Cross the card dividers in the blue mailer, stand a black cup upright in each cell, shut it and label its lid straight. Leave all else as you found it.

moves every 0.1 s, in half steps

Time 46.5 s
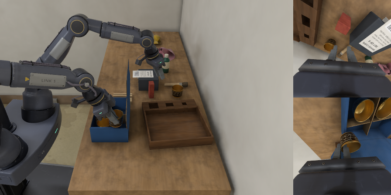C536 R477660431544589514489490599007e387579384 L528667526534594509449511585031e428596519

R503504589502496500500 L582528494502490498500
R506502566 L560522493502492498503
R502500542 L538512494500494498500
R500498524 L522506497
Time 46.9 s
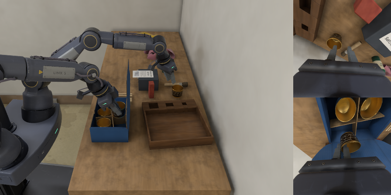C536 R478661444544589514488490599007e394580391 L540672525534594511444510582034e441610515

R499498510
L500498498
hold
hold
hold
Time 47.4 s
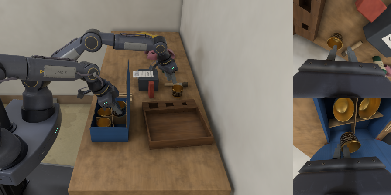C536 R478661445544589515488490599007e394580392 L541672525534593511444511582034e442612515

R502516498504500499500 L498498498
R503534495506500501500
R504544497
R502544500
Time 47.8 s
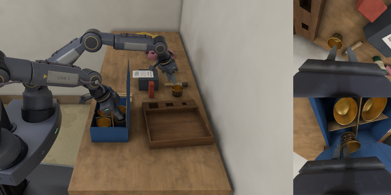C536 R479667444543588517488487598007e397582392 L541672525534593511444511582034e442612515

R500546500
R500548498
R498550498
R498546498
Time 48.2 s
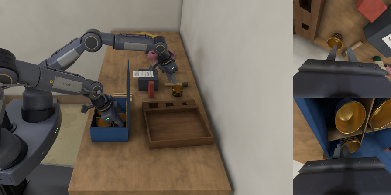C536 R480680444543588517488487598007e402584394 L541672525534593511444511582034e442611515

R498532500
R498518500500500500510
R496508501500500500507
R498502498
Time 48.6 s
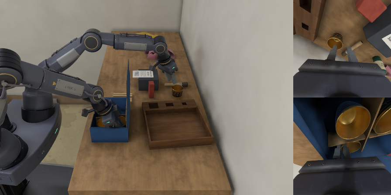C536 R480683445544588517488487598007e404585396 L541672525534593511444511582034e442611515

hold
hold
hold
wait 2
R497480496 L506516501500500500493
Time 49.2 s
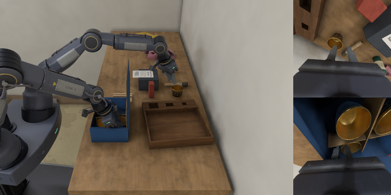C536 R480684444544588517488487598014e404585396 L541672525534593511444511582034e442611515

R497460496 L515536504500500500486
R497442496 L517546504
R495432497 L515542504502500500486
R488438498 L508530503
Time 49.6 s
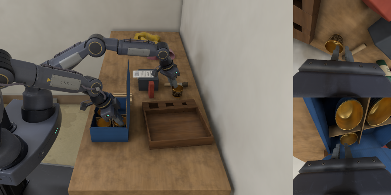C536 R480674444544588517488487598014e399582393 L544680526534593511444511582018e446619515

R484454498 L504518501500500500500
R486470500
R492484499
hold
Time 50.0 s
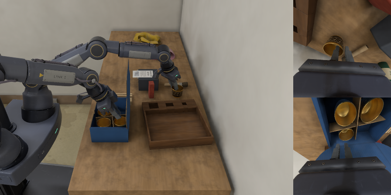C536 R477665444544588517488487598014e394581391 L545684526534594511444510582018e447621515

hold
L498498500500500500482
hold
hold
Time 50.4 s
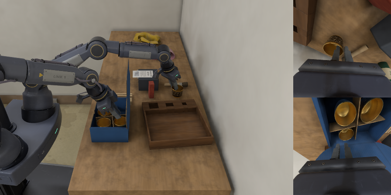C536 R477665444544588517488487598014e394581391 L545684526534594511444510582008e447621515

hold
L496500499
hold
hold
hold
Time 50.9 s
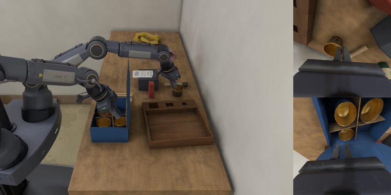C536 R477665444544588517488487598014e394581391 L545684526534593511444511582006e447621515

L496474499
L492448497
L471424494
L448418489
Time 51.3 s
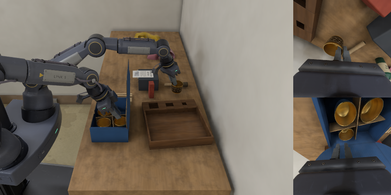C536 R477665444543588517488487598014e394581391 L543675526533594511444510582006e444615515

L428418488
L413428486500504500500
L404442490500508500500
L398456491500512500500
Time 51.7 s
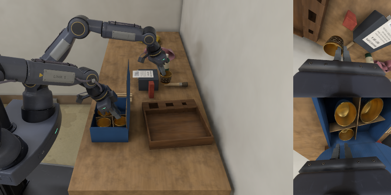C536 R477665444543588517488487598014e394581391 L525659524535593510447510584006e427594517

L394476491500514502500
R498498498 L388490492500514502500
L388502492500514502500
L387506486498514500500
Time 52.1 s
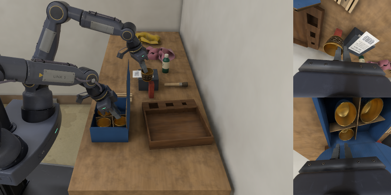C536 R477665444543588517488487598014e394581391 L502657522535593507456510589006e405581523

L392506478498514500500
L396506465500516502500
L407506443500520502500
L424506422500524502500
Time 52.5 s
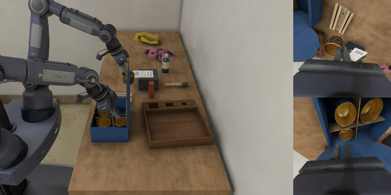C536 R477665444543588517488487598014e394581391 L480658515536593502467510594006e386577529

L454504404500526500500
L482504389500526500500
L500504387500520502500
L508504388500516500500
